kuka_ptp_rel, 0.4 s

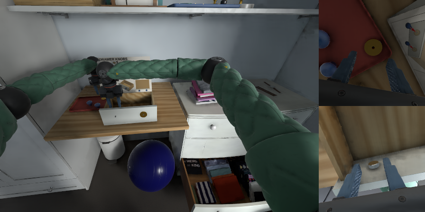R joints 95 21 -94 93 -86 87 81, 789 65 111, 0 0 -100, -15 -99 0, 40. L joints 90 18 -92 45 91 -88 -116, 1070 172 74, 0 0 -100, 59 -80 0, 55. Torso joints 605. Base. Camera 152 -23 533, 78 -22 -58, -27 -96 0

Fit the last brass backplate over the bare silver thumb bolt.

R: PTP_REL {A1 -2.70, A2 -0.03, A3 -0.15, A4 -1.13, A5 1.57, A6 -0.58, A7 -1.74}
L: PTP_REL {A1 -0.78, A2 -0.53, A3 -0.61, A4 -1.27, A5 0.32, A6 0.94, A7 -8.77}
L: GRIP(48.6)
SET_torso({t1 4.1})
